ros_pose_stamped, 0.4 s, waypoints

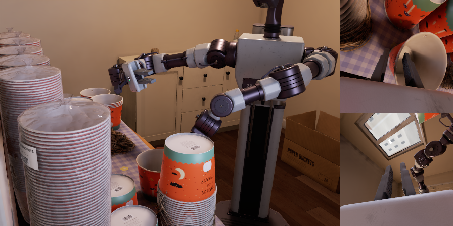R 477 -369 1146, 53 83 19, -12 30 -95, 20. L 577 -268 830, 31 -47 -83, -53 -81 26, 34. Camera 1523 16 1444, -89 -27 -36, -30 95 3
right_pose: {position: {x: 0.4772, y: -0.3689, z: 1.1463}, orientation: {x: -0.582, y: 0.255, z: -0.117, w: 0.763}}
right_gripper: {position: 0.0200}
left_pose: {position: {x: 0.5767, y: -0.2684, z: 0.8297}, orientation: {x: 0.924, y: -0.241, z: 0.220, w: 0.197}}
left_gripper: {position: 0.0340}

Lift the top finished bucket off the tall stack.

right_pose: {position: {x: 0.4773, y: -0.3691, z: 1.1461}, orientation: {x: -0.582, y: 0.255, z: -0.117, w: 0.764}}
left_pose: {position: {x: 0.5725, y: -0.2529, z: 0.9309}, orientation: {x: 0.922, y: -0.243, z: 0.230, w: 0.196}}
